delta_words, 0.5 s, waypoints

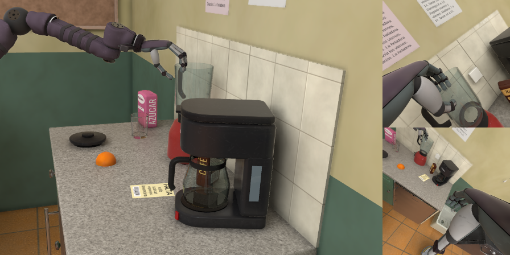R -566 132 723, 0 100 0, 94 0 35, 114, tips 15 -24 137, 21 109 141, 4 109 141, -13 110 136, -28 111 118. L -44 265 1449, 57 82 -3, -82 58 5, 32, tips 15 -18 139, 21 -65 141, 4 -65 141, -13 -66 136, -27 -69 121. Camera 1496, 1 31 95, 100 -4 0

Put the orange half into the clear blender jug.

R up 21 tipaway 0 L up 21 near 1 close 1t500500500i500499500m500500500r500500500l500500500
